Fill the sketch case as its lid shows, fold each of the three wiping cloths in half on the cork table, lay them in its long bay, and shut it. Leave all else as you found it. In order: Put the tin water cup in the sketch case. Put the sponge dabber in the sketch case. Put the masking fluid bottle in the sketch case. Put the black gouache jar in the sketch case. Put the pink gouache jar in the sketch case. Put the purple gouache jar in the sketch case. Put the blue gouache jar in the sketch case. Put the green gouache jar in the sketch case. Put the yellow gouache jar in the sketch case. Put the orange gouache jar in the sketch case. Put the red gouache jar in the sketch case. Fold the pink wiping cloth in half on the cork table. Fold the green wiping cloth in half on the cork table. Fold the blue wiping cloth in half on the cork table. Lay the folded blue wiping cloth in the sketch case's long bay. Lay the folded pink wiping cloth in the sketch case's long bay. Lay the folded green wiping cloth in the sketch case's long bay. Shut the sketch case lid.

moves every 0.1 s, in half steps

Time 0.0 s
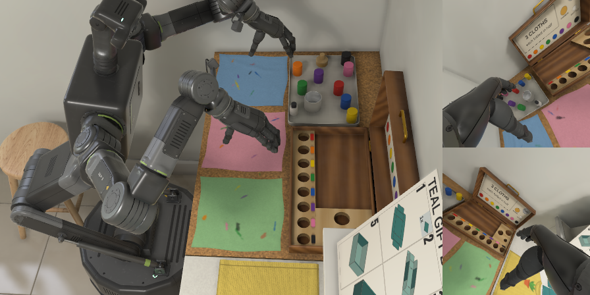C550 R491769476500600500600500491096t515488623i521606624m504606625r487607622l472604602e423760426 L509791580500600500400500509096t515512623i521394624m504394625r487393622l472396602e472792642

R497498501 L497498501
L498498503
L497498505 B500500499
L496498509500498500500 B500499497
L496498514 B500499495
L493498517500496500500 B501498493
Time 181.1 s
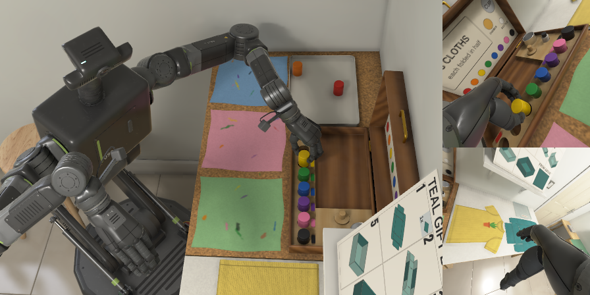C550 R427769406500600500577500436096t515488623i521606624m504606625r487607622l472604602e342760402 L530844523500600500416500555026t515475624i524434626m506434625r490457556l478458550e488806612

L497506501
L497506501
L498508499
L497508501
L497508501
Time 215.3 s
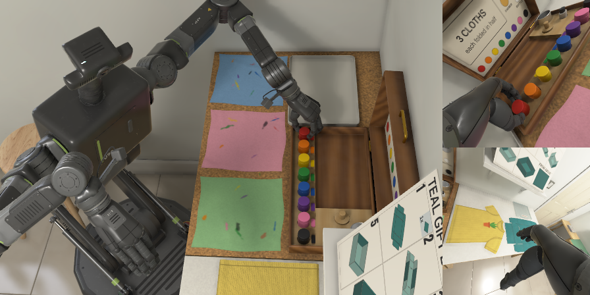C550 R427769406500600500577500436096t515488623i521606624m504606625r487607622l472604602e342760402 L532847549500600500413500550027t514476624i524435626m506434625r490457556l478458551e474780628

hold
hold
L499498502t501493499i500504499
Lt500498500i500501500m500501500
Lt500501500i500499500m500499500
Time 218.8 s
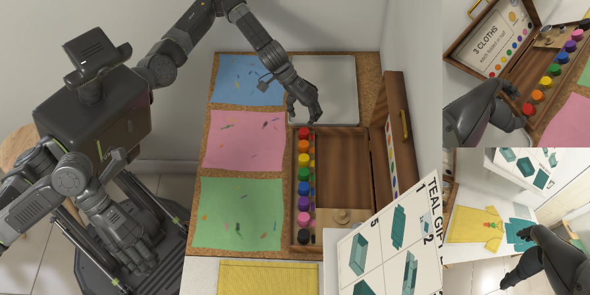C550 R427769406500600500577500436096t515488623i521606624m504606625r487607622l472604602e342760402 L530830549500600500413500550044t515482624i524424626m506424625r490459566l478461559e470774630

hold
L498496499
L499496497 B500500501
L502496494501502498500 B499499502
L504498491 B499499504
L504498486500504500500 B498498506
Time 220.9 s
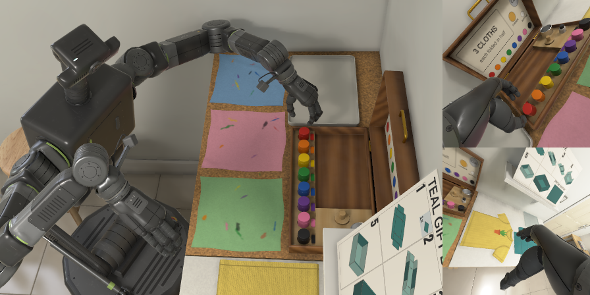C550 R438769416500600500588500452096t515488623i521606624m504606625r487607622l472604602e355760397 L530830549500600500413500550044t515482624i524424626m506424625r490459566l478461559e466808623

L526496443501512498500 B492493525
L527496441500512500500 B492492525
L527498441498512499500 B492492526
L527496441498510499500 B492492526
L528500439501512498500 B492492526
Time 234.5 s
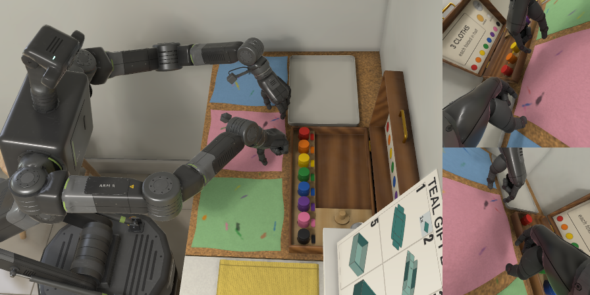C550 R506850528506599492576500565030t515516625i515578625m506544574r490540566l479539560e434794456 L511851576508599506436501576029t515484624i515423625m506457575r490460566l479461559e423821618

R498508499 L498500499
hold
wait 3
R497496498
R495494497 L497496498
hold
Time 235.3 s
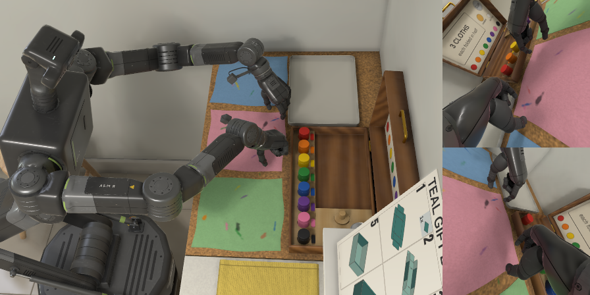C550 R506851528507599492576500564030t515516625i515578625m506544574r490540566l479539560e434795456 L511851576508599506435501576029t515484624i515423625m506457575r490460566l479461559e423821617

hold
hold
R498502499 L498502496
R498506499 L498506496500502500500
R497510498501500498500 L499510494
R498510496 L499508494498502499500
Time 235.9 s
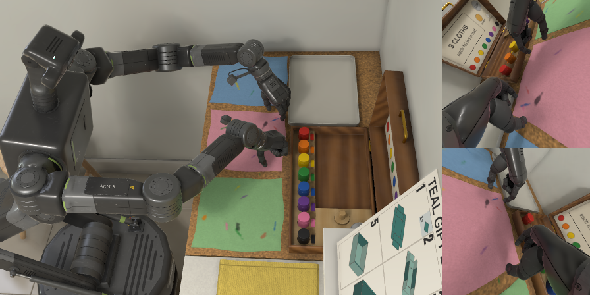C550 R506852528507599492576500564030t515516625i515578625m506544574r490540566l479539560e434795456 L511853575508599506436501577029t515484624i515423625m506457575r490460566l479461559e423822617

R498510496502500497500 L497508493
R499508497 L496506495499500497500
R498506499
L498500499
hold
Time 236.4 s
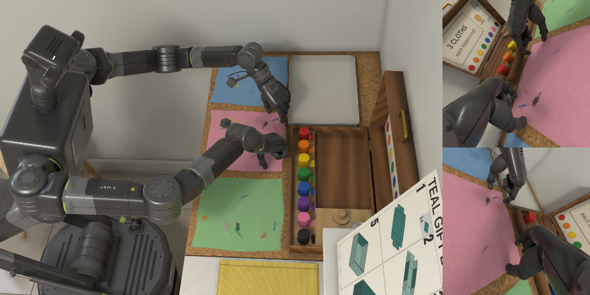C550 R506854528508599493576498564030t515516625i515578625m506544574r490540566l479539560e433797455 L511854575509599505436502577029t515484624i515423625m506457575r490460566l479461559e422823617

R497496498
hold
hold
R498498499
R499502497 L498500499
R498504499 L498504499
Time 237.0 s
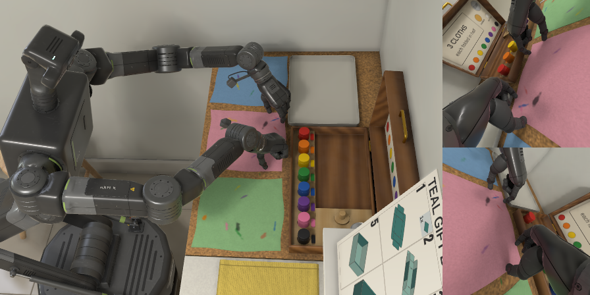C550 R506855528508599493576498564030t515516625i515578625m506544574r490540566l479539560e433797455 L511854575509599505436502577029t515484624i515423625m506457575r490460566l479461559e422823617

R497506498 L498506499
R498504499 L498506499
R499506497 L498504499
R499506497 L498506499
hold
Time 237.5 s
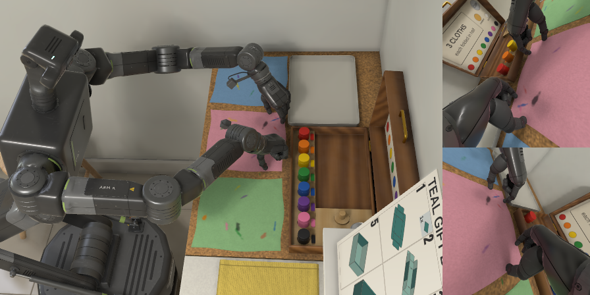C550 R506855528508599493576498564030t515516625i515578625m506544574r490540566l479539560e433798456 L511855575509599506436502577029t515484624i515423625m506457575r490460566l479461559e422824617

hold
R499506497 Lt500499500
Rt500500499
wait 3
Rt500503500i500497500m500500499r500500499
Rt500507500i500493499m500500497r500500497l500500498
Rt501509500i501492499l501500497
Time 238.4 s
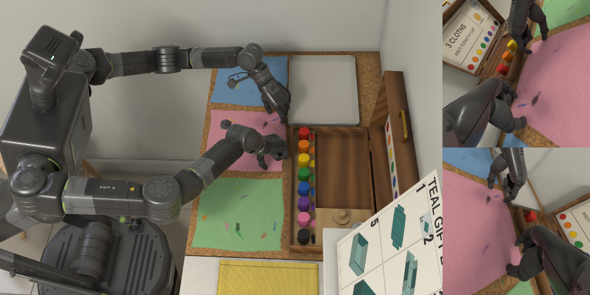C550 R506856528508599493577498564027t515517624i515573625m506544573r490540565l478539559e433798456 L511855575509599506436501577029t515484624i515423625m506457575r490460566l479461559e422823617

Rm500500497r500500497
Rt500499501i499505501m500500502r500500502l500500501
Ri499507501r500500502l500500502
hold
Rt500499500r500501501
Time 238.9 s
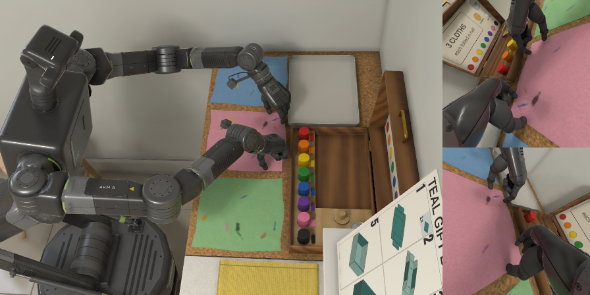C550 R506855528508599493577498564029t515516625i515577625m506544574r490540565l479539559e433798456 L511855575509599506436501577029t515484624i515423625m506457575r490460566l479461559e422823617

R499504497500500500500 L498504499502500501500t500498500
R499504497499502502500 L498502499
R498502499496502502500 L498500499502500504500
R498500499496500502500 L498498499504500505500
R498498499498500503500 L499498494t500499500
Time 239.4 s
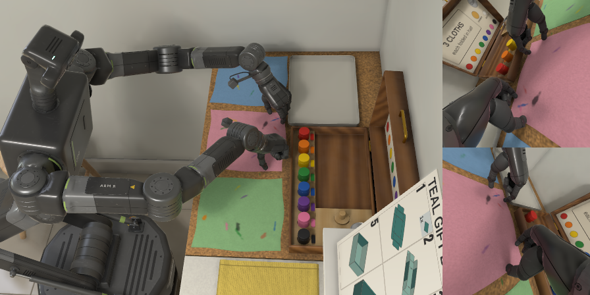C550 R506856528506599491577501564030t515516624i515577625m506544574r490540566l479539559e434797457 L511855575507599508436498577028t515483624i515423625m506457575r490460566l479461559e423823616

R498498499 L495498492t500501500
R497500501499500502500 L495500492
Li500498501
Ri500501500
hold
Rt500501500
Ri500501501
R497502498 L497504498i500497500
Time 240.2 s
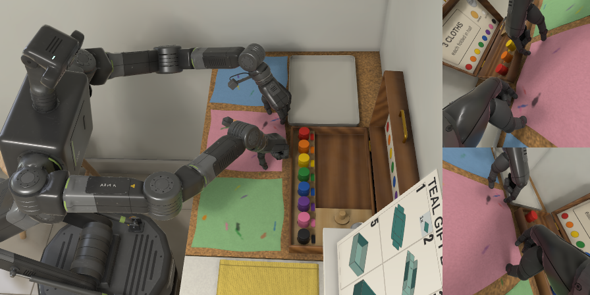C550 R506855528505599490577502564029t515516624i515577625m506544574r490540566l479539559e434797458 L511855574507599508436498577028t515483624i515424626m506457575r490460566l479461559e424823616

R497504498i500502501
hold
L498506499i501497500
R499506497 Li501497500
hold
Ri501502500 Li501496500
L499506497
L499508497
Ri500503500
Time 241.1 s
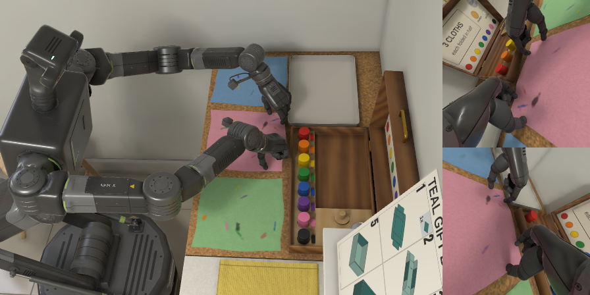C550 R506856528506599491577502564029t515516624i515577625m506544574r490540566l479539559e434797458 L511856574507599508436499577028t515483624i515424625m506457575r490460566l479461559e423823616

L497506498
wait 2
Li501495501
hold
Ri500503500
hold
R497504498500500500500 Li500495501
R497506498501500498500i500503501 L497506498500500500500
hold
R497504498501500498500 L497506498498500499500
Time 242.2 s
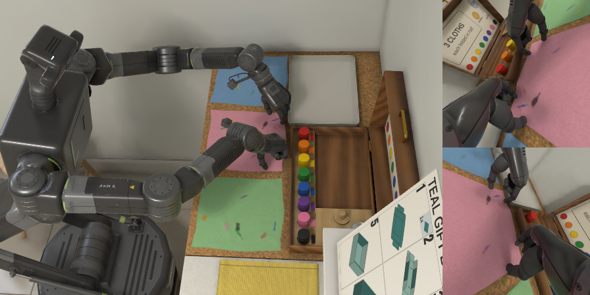C550 R506856528507599491577500564029t515517624i515577625m506544574r490540566l479539559e433797457 L511855574508599507436500577029t515483624i515423625m506457575r490460566l479461559e423823616

Rt501499500 Li501494501
R499506497i501503500
L498508496
L498508496
Li500494500
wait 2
Rt501504500i500496500 Lt500495500i500504500
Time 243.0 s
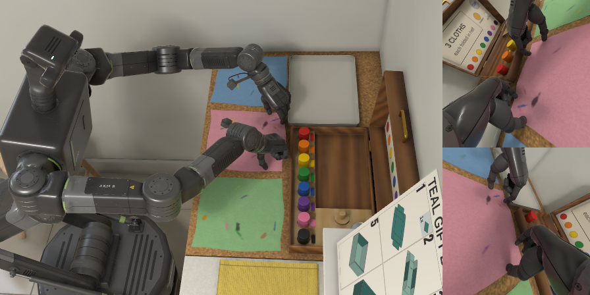C550 R506856528507599491577500564030t515516624i515578625m506544574r490540566l479539559e433797457 L511855574509599506436501577029t515484624i515423626m506457575r490460566l479461559e423824616

Rt500505500 L498506496i500505500
Li500505500
R498504496i500495500 Lt500495500i500506500
Rt501500500 Lt500495500i500506500
Ri500495500 Li500506500
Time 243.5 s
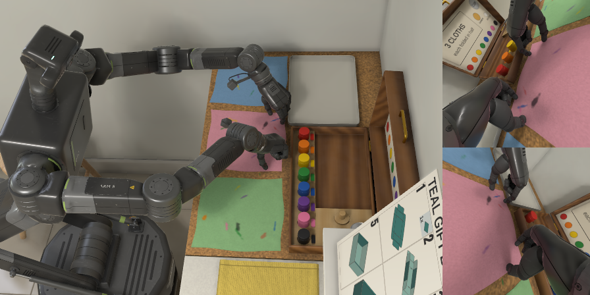C550 R506856528507599492577500564028t514517624i515577626m506544574r490540566l479539559e433797457 L511855574509599506436501577025t514481625i514426626m506457575r490460566l479461559e423823616

Ri500494500 L497508501t501494500i501508500
Li501509500
R498506496i500493500 Lt501494499i501504499
Ri500493499 L496508502t500494500
Ri500492499 Lt500495500
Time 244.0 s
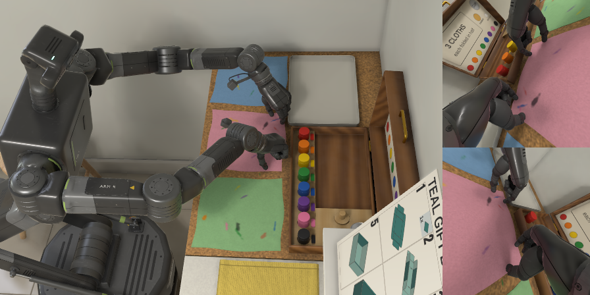C550 R506856529507599492577499564029t514516624i515575626m506544574r490540566l479539559e433797457 L512855573509599506436501577019t515476624i514427626m506457575r490460566l479461559e423824616

Ri501491499
Lt500495500i500501500
Lt500495500
Ri501493499 Lt500494500
L498506499t500493499
Lt500492499
R498508496 Lt500492499
Ri500493500
R498506496t501501500 Lt500491499
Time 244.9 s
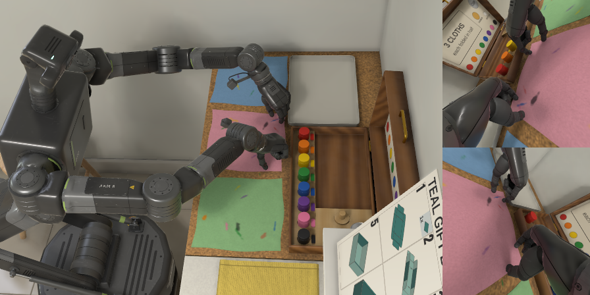C550 R506856529508599492577499564027t514516624i515571626m506544574r490540566l479539559e433797457 L511855574508599507436500577014t515471626i515428626m506457575r490460566l479461559e423823616

Rt501508499i501492498 L499504497t500491499
Rt502520497i503480494m500500498r500500497l500501498 Lt500490499
Rt503530493i505470489m500500497l501500497 Lt501489497i501507499m500500499
R499506494t503530492i504475490m500500497r500500497l501500497 Lt502478492i502518495m500500497r500500497l500500498
Rt503523492i503486494m500500497r500500497l501501498 Lt504470487i504527491
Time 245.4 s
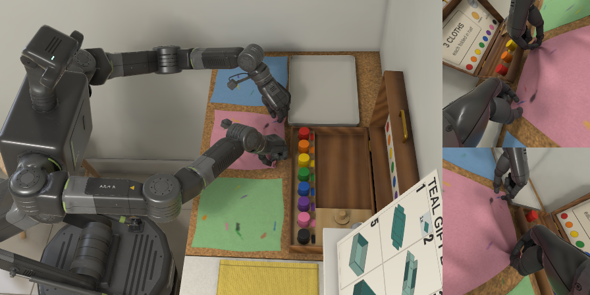C550 R506856528507599492577500564000t516537621i518546618m506544571r490540563l479539556e433798457 L511856574508599507436500577000t516457622i516440623m506457573r490460565l479460558e423823616

Rt501512496i501495499m500500497r500500497l501500498 L499504497t504473488i504524491m500500497r500500497l500500497
Rt501513496i501493498m500500497l500500498 Lt502484492i502515494m500500497r500500497
R499502497t501516495i500490496m500500497r500500497l500500498 Lm500500497r500500497l501499498
R498498499t502517494i501488495m500500497l500500498 L498498499t499510504i497492503m500500504r500500503l500501503
Rt502518493i502486494m500500497r500501497l500501498 Lt499506504i499496503l500501504
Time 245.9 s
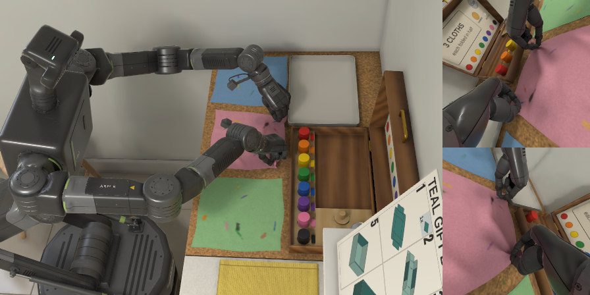C550 R506856528507599492577500564000t515538622i519546621m506544566r490540559l479540553e433798457 L511856574508599507436500577000t515455622i516442623m506457572r490460563l479461557e423824616

Rt502519492i502485493m500500497l500501498
Rt503520492i502484493 Lt500499502i500499502
Rt503521492m500501498r499501499l500501499 L498500499t500497501i500502501
Ri503484491l500501499
Rt504523491i503482491r499501499 Lt499497499i500504500
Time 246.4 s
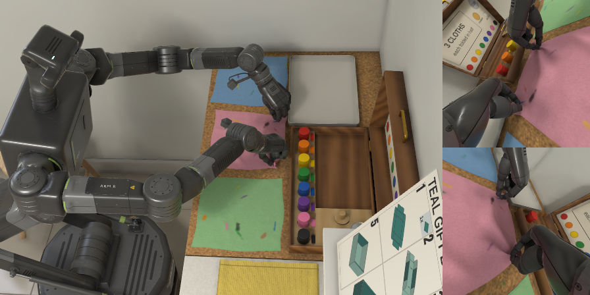C550 R506856529507599492577500564000t514537622i518545622m506545563r490542557l478542551e433797457 L511855574508599506436500577000t515456625i516443626m506457574r490460566l479461560e423823616

Ri503482490r500501499 Lt500497499i501506500
hold
Rt504524490i504481490r500501499 Li501507499
Lt500496499i501507498
Lt501487495i502516494m500500498r500500499l500500499
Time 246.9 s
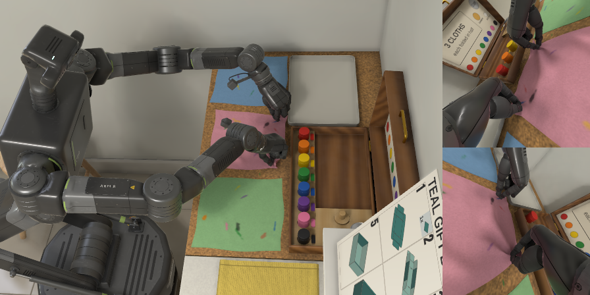C550 R506856529507599492577500564000t513537623i518545623m506545563r490543556l478542551e433797457 L511855574508599506436500577000t515457625i516446626m506457574r490460566l479461560e423823616

Rt505525489i504480489 L498498499t503477490i505525489m500500497r500500497l501500497
Rt505526489 L497492501t504468485i507532483m500500497
L497488501i506530484m500500497r500500497
L498484499m500500497r500500497l501500497
R499500494i504480489 L499488497m500500497r500500497
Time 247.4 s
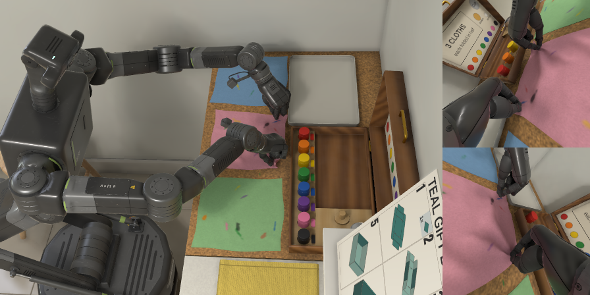C550 R506856529507599492577500564000t513537623i518544623m506545563r490543556l478542551e434797457 L511854574508599507436500577000t513456625i517449626m506456570r490460561l479461556e423823616

Li506530484m500500497r500500497
Lm500500497r500500497l500500498
Rt506527489i504479488 Lt503491496i501510496m500500497r499499498l500499499
Rt506529488i505478487 Lm500499499r499498500
Li502511496m500500501l500499501
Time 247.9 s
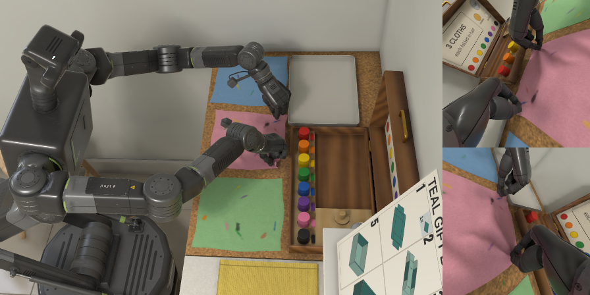C550 R506856529507599492577500564000t512538624i518543623m506545563r490543556l478542551e433797457 L511854574508599507436500577000t514458625i516448626m506456566r490459559l479460553e423823616

Rt506530488 Lt502492496i502508497m500500502r500499501
Ri505478487 L499496497499502502500t501507500i500493501m500500504r500500502l500500502
Ri505477486 L498496496499506502500t501525500i499477501m500500506l501502503
Rt507530487 L498496496498508503500t501529500i498466500m500500506r500503504l501502503
L498498496498508503500t500527499i498474499r500502504l500501503
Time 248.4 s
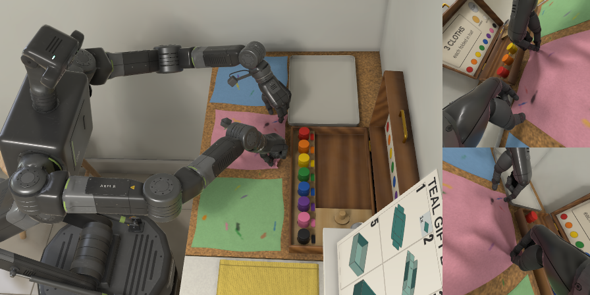C550 R506856529507599492577500564000t511538624i518543623m506545563r490543556l478542551e433797457 L511853574507600505439500579027t515481625i516423627m506456573r490460563l479462557e424822616

L499496497497508505500t500514499l500500502
L498496496497508505500
L498496496497508505500r500499501l500499501
L497496493498508503500r500499501
L499496494498510503500r500499501
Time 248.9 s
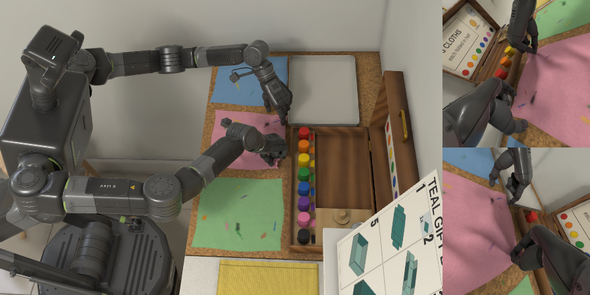C550 R506856529507599492577500564000t511538624i518543623m506545563r490543556l478542551e433797457 L511853573503600503444500583040t515491624i515416625m506456574r490460565l478461559e426821614

L498496496498510503500t500499501i500501500
L498496496497508505500
L498496496498508503500t500499500
L498496496498506503500
L499498497499504502500
